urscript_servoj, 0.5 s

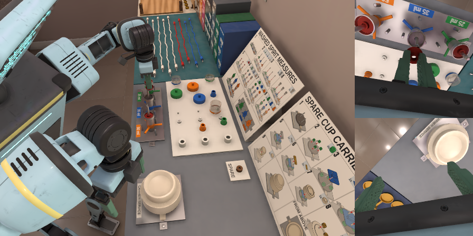R joints 141 14 -90 85 -70 97 -108, 497 -22 237, 0 0 -100, 0 100 0, 110. L joints -26 79 78 135 102 -110 69, 292 435 158, 0 1 -100, -53 85 1, 14. Torso joints 376. Base. Camera 737 -219 755, -31 63 -71, 91 41 -4
servoj([2.4541, 0.2434, -1.5717, 1.4837, -1.2167, 1.6877, -1.8799]) # right
rq_move(0) # right
servoj([-0.4489, 1.3869, 1.3594, 2.3597, 1.7749, -1.9268, 1.2111]) # left
rq_move(223) # left
set_torso([0.376])
set_base([0.000, 0.000, 0.0000])

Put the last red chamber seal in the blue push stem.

servoj([-0.4389, 1.3535, 1.3623, 2.3880, 1.7863, -1.9407, 1.1697]) # left
rq_move(237) # left
